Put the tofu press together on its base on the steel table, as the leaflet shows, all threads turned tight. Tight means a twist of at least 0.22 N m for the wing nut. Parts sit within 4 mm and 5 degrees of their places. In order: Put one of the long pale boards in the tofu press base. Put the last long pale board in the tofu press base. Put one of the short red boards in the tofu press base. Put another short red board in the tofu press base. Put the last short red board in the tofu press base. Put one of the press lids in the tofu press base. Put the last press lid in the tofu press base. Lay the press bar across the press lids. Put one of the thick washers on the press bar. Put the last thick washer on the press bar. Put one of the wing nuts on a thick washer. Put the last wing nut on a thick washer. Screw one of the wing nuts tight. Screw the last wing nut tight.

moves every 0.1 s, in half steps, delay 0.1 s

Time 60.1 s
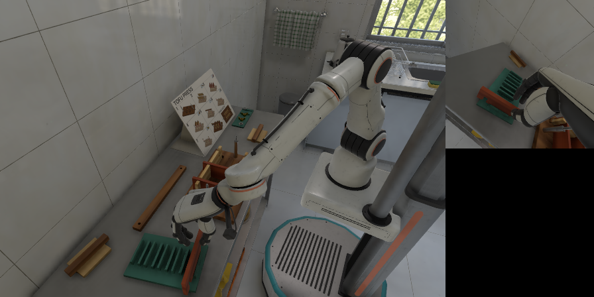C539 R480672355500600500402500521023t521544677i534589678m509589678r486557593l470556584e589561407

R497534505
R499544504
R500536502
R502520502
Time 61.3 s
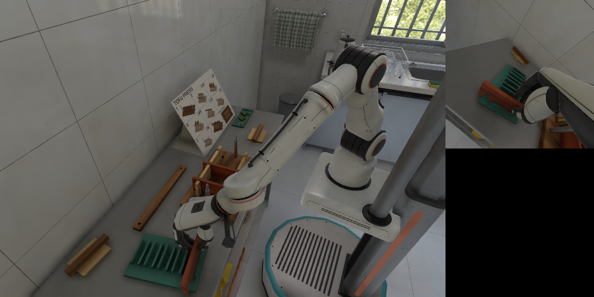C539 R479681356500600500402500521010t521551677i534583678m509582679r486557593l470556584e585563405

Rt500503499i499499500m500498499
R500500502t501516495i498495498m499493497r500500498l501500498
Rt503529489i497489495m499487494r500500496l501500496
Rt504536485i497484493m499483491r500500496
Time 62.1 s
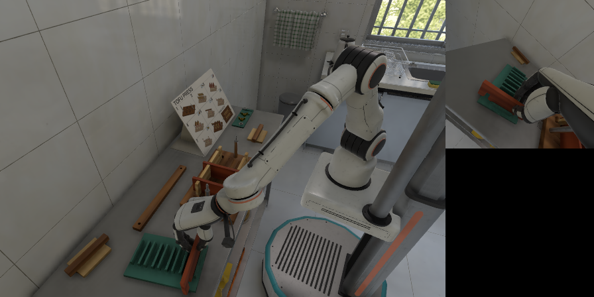C539 R479681356500600500402500521006t521554676i533581678m509580678r487557587l470557578e585563405

Rr499501496l500501497
hold
Rr500501497l500501497
hold
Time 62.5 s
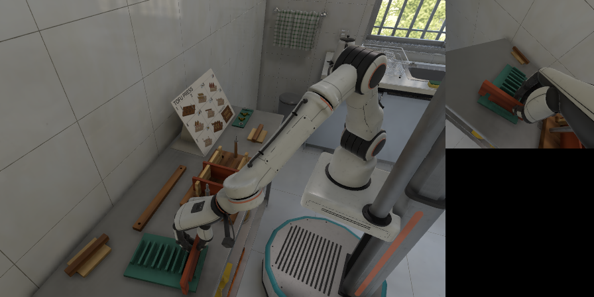C539 R479681356500600500402500521006t521554676i533581678m508580678r486557582l470558575e585563405

hold
R502476502r499502499l500501499
R502452500
R500424500
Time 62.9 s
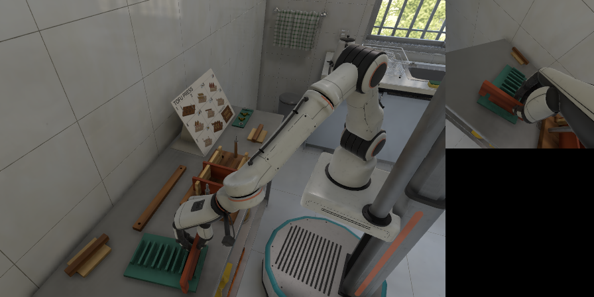C539 R479678356500600500402500521006t521554676i533581678m508580678r486559580l469559573e586563405

R500406502r500502499
R503394504500498500500
R504394509500496500500
R508402531502488498500
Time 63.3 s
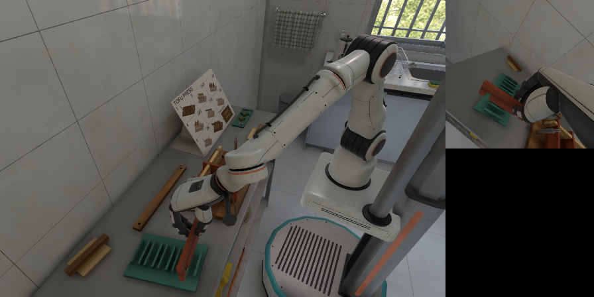C539 R479658356499600500402499520006t521554676i533581678m508580678r486561579l469560572e592558410

R513414557500478498500
R520446582500472498500
R522470596500466500500
R523490598500464500500
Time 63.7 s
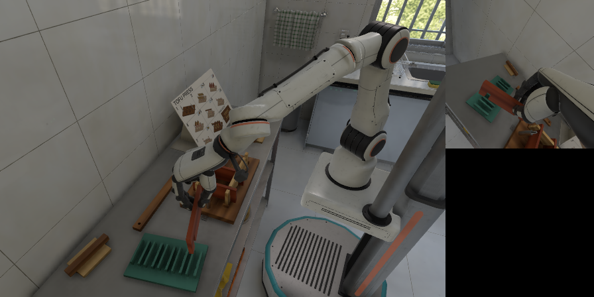C539 R482643369500600501400500503006t521554676i533581678m508580678r486561579l469560572e602553420

R522496594498466500500
R520500586500470498500
R519498580500472498500t503533486i497483493
R519498578500472498500
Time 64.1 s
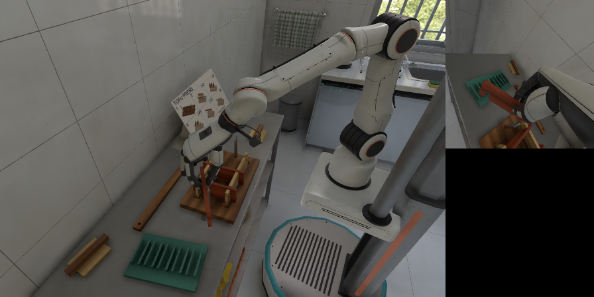C539 R486643389500600500402500478006t521554676i533581678m508580678r486561579l469560572e612550429

R519498578500474500500
R519500578500474500500
R519500580500472498500
R520500582500470498500
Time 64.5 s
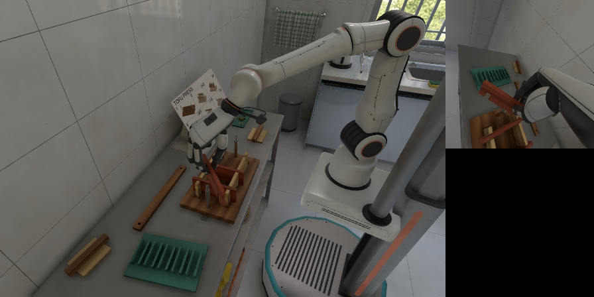C539 R490643405499600500409499459006t521554676i533581678m508580678r486561579l469560572e617549432

R521500588500466498500
R522500594502464498500
R523500601502464498500
R524500605500462498500
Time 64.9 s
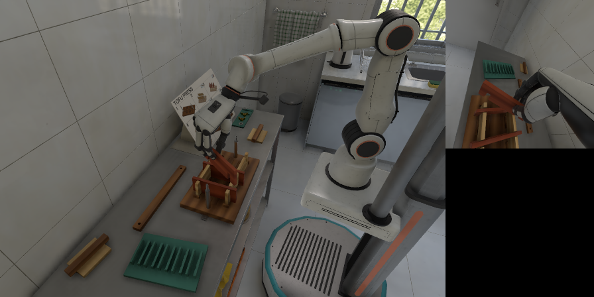C539 R494643425499600500422499437006t521554676i533581678m508580678r486561579l469560572e616549434

R525500601500462498500
R526502603501462496500
R525504601501464496500
R523512598501466496500
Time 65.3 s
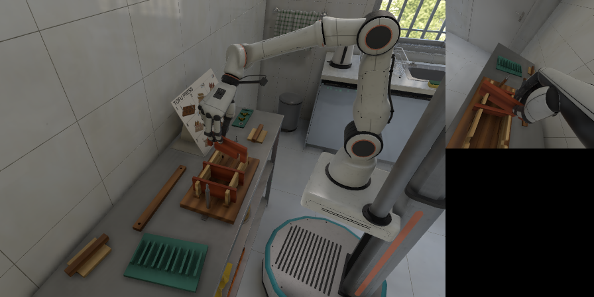C539 R499643447498600500443499418006t521554676i533581678m508580678r486561579l469560572e608550439

R521524588501468496500
R516546564503476493500
R512560542503484495500
R508558521
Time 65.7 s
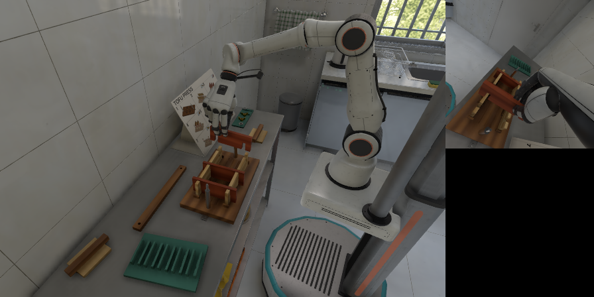C539 R502650463499600500461499408006t521554676i533581678m508580678r486561579l469560572e598554448

R505544507502496498500
R504522501
hold
hold
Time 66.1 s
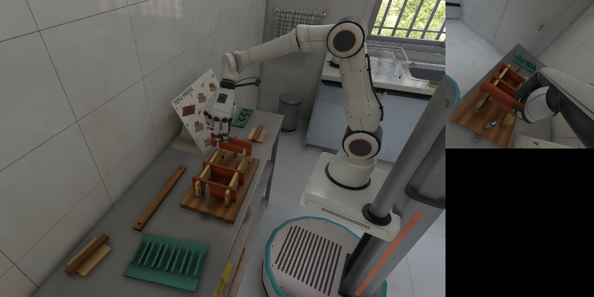C539 R503658465500600500463500407006t521554676i533581678m508580678r486561579l469560572e594556451

hold
Rt502533486m500483492
R504500499
R506506499496498501500
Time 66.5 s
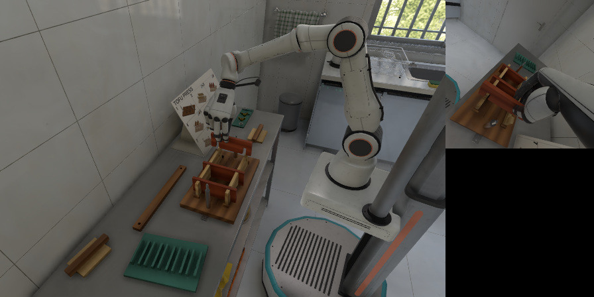C539 R503658465500600500463500407006t521554676i533581678m509580678r486561579l469560572e594556451

R506508501494498499500
R504508501496498499500
R504508499
R504510499
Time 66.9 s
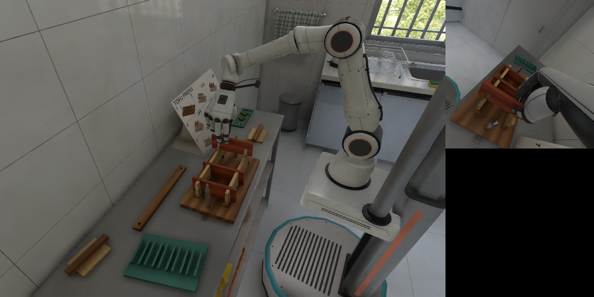C539 R503660465500600497465498406006t521554676i533580678m509581678r486561579l469560572e593557452

R504510499
R502508500
R502508500
R502508502
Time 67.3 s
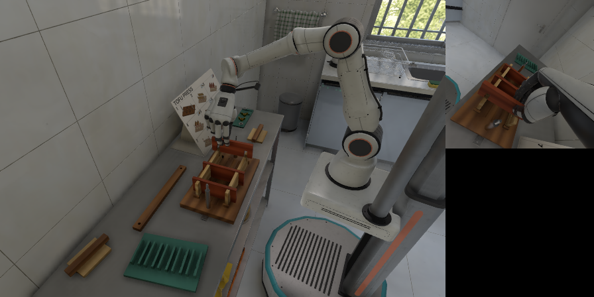C539 R503662465500600497465498406006t521554676i533580678m509581678r486561579l469560572e592557452

R502508502
R502508500
R502508500
R502508500
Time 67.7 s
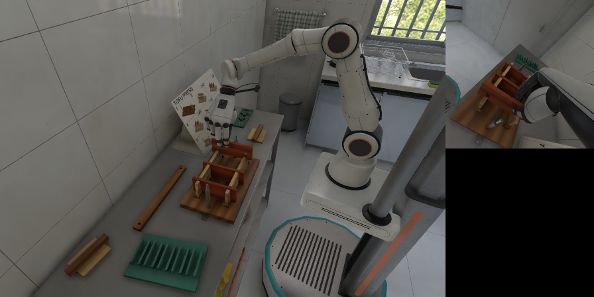C539 R503665465500600497465498407006t521554676i533580678m509581678r486561579l469560572e591558453

R504508499
R504510499
R502510500
R502508500
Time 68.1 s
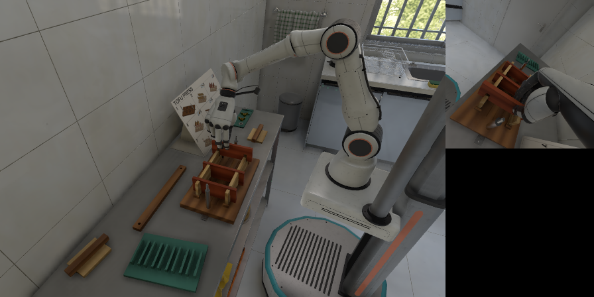C539 R503667465500600497465498407006t521554676i533580678m509581678r486561579l469560572e590558453

R502508500
R504508499
R504508499
R502508502
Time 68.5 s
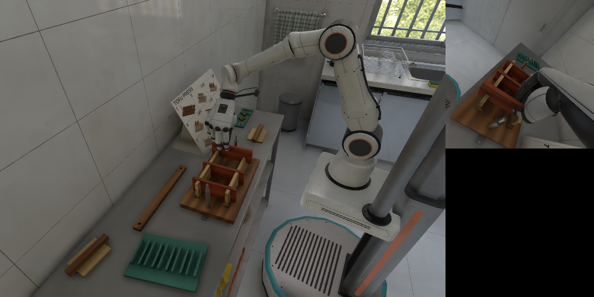C539 R503670465500600497465498406006t521554676i533580678m509581678r486561579l469560572e590559454

R502508502
R502508500
R502510500
R504510499
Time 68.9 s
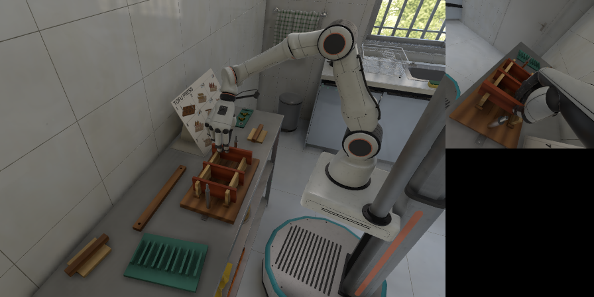C539 R503672465500600497464498407006t521554676i533581678m509580678r486561579l469560572e589559454

R504508499
R504508501
R502510502
R502510500
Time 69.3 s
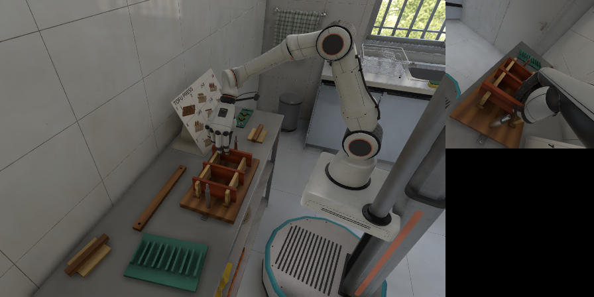C539 R503674465500600497464498407006t521554676i533581678m509580678r486561579l469560572e588560455

R502508500
R502508500
R504508499
R504508499
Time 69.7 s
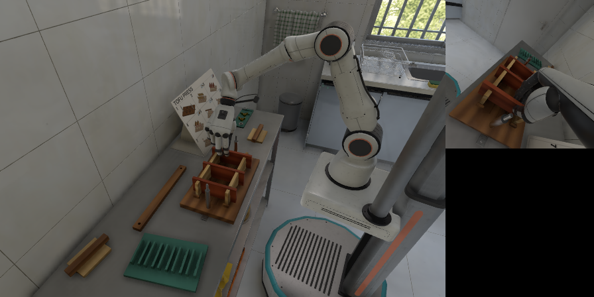C539 R503677465500600497464498407006t521554676i533581678m509580678r486561579l469560572e587560455

R502508500
R502508502
hold
R502498500
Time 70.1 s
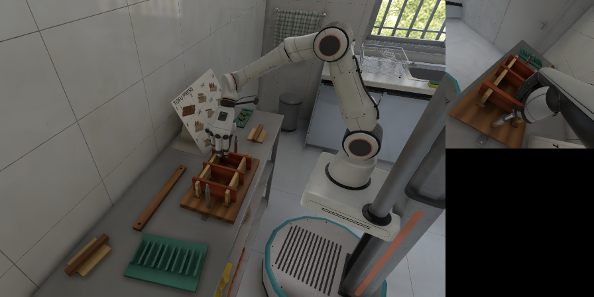C539 R503678465500600497464497407006t521554676i533581678m509580678r486561579l469560572e586561456

hold
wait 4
Rt501520493i498490496m499489495
Rt500503499i500498499m500498499
Rt500499500i500501500m500501500
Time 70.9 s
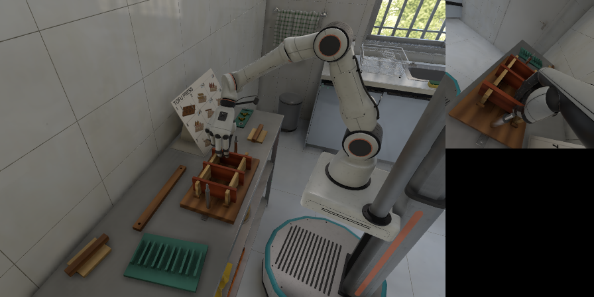C539 R503678465500600497464498407006t521553677i533581678m509581678r486561579l469560572e586561456

Rt500499500i500502500m500502500
R504498501t500499500i500502500m500502500
Rt500498500i500502500m500502500
R502498500t500494500i500505500m500506500r500498503l501498503
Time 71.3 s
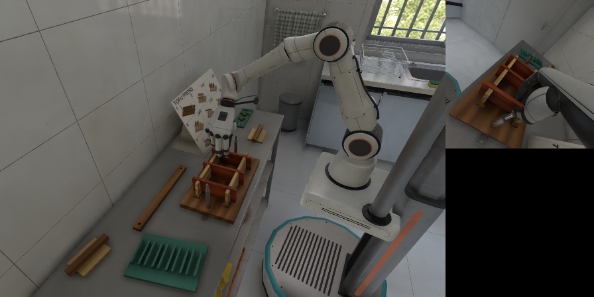C539 R503678465500600497465498407011t521551677i534583678m510583678r486561579l469560572e586561456

Rm500504500r500499505l500498504
Rt500497500i500502500r500496507l501497508
Rr500498508l500499505
Rr500500505l500500504
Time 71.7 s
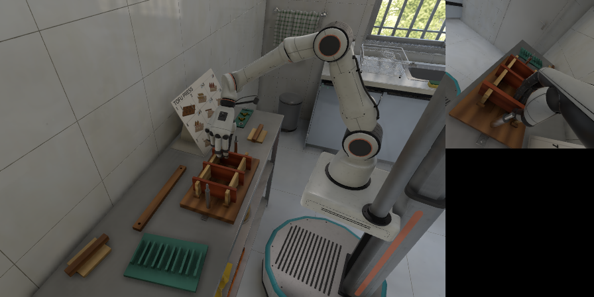C539 R503678465500600497465498407021t521546677i534587678m510588678r486558586l469557579e586561456

Rm499500499r500500506l501500502
Rr500500503l501500502
Rr500500503l501500502
Rr500500502l500500502
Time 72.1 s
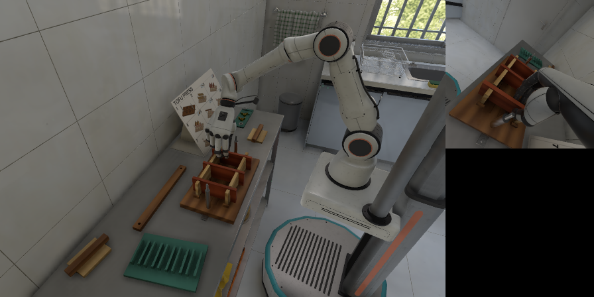C539 R503678465500600497465498407020t521546677i534587678m509587677r486557592l470557582e586561456

R504492499l500499502
R504476499
R502458500l501499501
R502440500498500500500
R502438502
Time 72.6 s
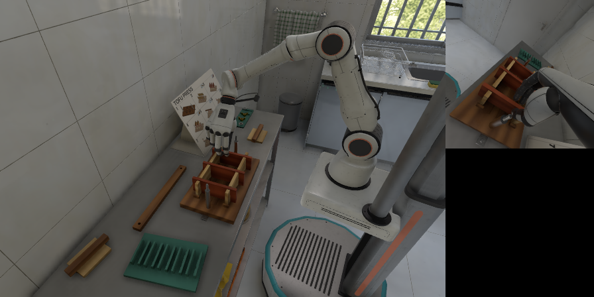C539 R503674465500600498465498406020t521546677i534587678m509587677r486557594l469556584e588560454

R502450502
R502468500
R502484500
hold
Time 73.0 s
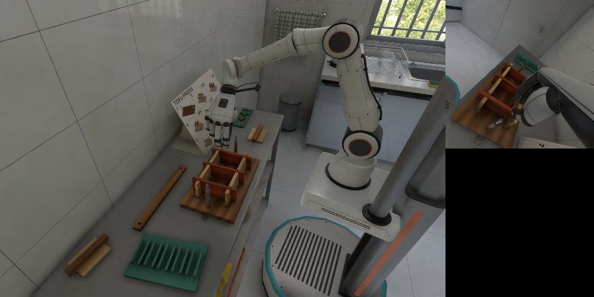C539 R504663465500600497465497407020t521546677i534587678m509587677r486557594l470555584e592557453

hold
hold
B499506500
B497520500
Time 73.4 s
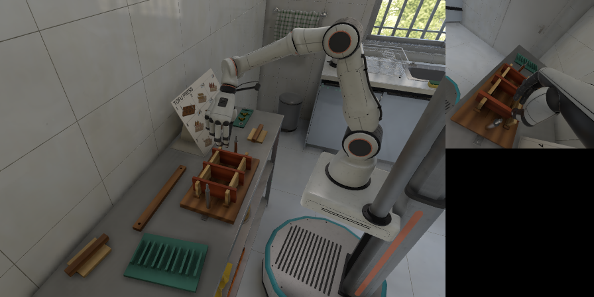C539 R504663465500600497465497407020t521546677i534587678m509587677r486557594l470555584e592558453

B494535500
B492547500
B491553500
B492553500
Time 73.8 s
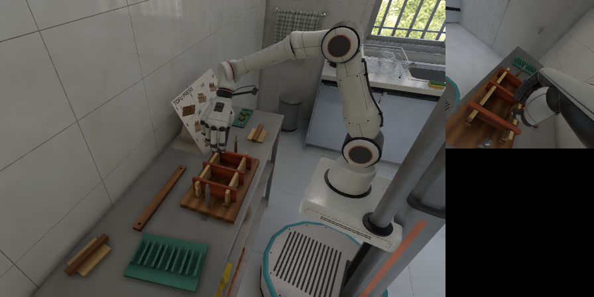C539 R499663453500600496465496407020t521546677i534587678m509587677r486557594l470555584e587558440

B492550500
B493540500
B496525500
B499510500
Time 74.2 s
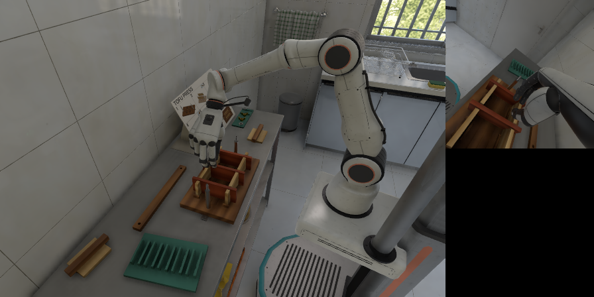C539 R490663432500600497465497406020t521546677i534587678m509587677r486557594l470555584e579558420

hold
hold
hold
hold
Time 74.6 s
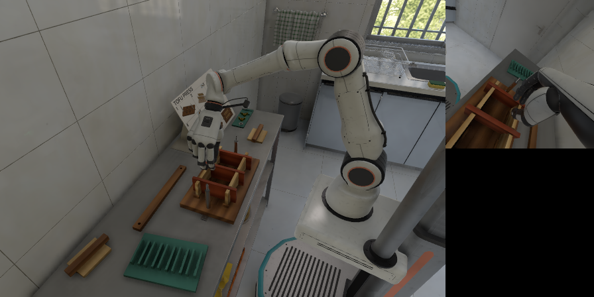C539 R490663431500600497465497407020t521546677i534587678m509587677r486557594l470555584e578558418

hold
R502498500
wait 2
R490500490500508500500t500497500i500504500m500503500
R474504479498516500500t500492500i500508500m500508500
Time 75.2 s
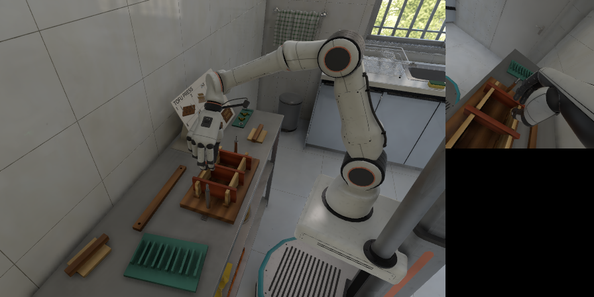C539 R490663430500600497465497407020t521546677i534587678m509588677r486557594l470555584e578558418

R457506467498524502500
R445508459498530502500
R438510453499536504500
R436512451499538504500
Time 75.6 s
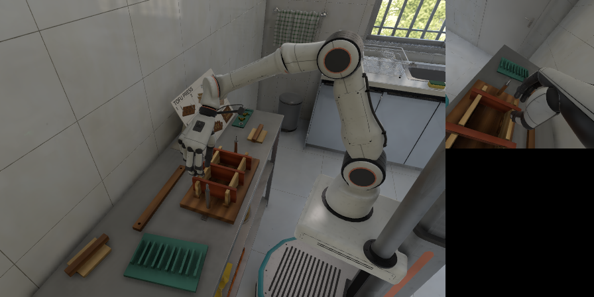C539 R480664423500600495449496414035t521538677i534595678m509595677r486557594l470555584e576558416

R436510451499538506500
R434508451499538506500
R436508451499538506500
R436510451500538508500
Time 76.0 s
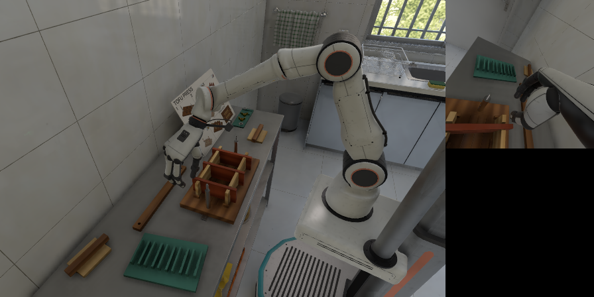C539 R466667413498600495427495432036t521538677i534595678m509595678r486557594l470555584e574558412

R436510451500538508500
R435510449500538508500
R435510449500538508500
R435510449501536508500
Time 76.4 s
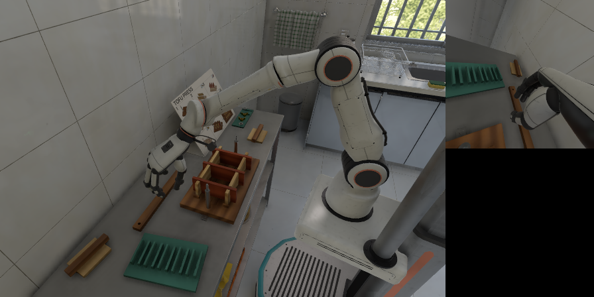C539 R451670402494600495411492455036t521538677i534595678m509595678r486557594l470555584e571559407

R443508456501532506500
R450506461501530506500
R457504465501526506500
R464502470501520506500
